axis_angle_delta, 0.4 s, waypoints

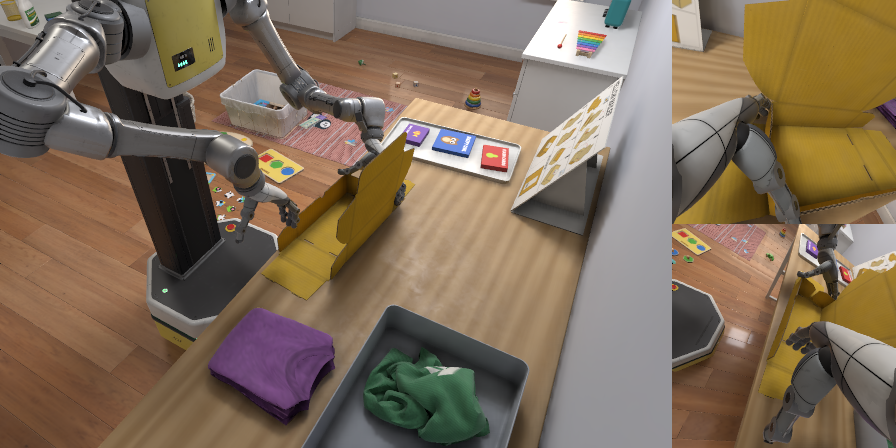R 487 -247 884, -6 -26 -96, 27 92 -27, 104, tips 8 -19 128, 25 122 129, 7 123 130, -11 123 126. L 593 73 813, -16 -74 -66, -97 1 23, 104, tips 6 40 114, 24 -143 111, 6 -142 112, -12 -144 108. Base. Camera 1021 -849 1633, -36 64 -68, 87 49 0

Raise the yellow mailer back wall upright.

right position: -5.5 -4.9 -2.4; rotation: -0.26 0.10 0.96 15.2; thumb: 0.0 0.1 0.0
left position: 0.0 0.0 -0.5; rotation: -0.26 -0.96 0.07 1.1; thumb: 0.0 -0.1 0.1; index: 0.1 0.2 0.1; middle: 0.0 0.0 0.0
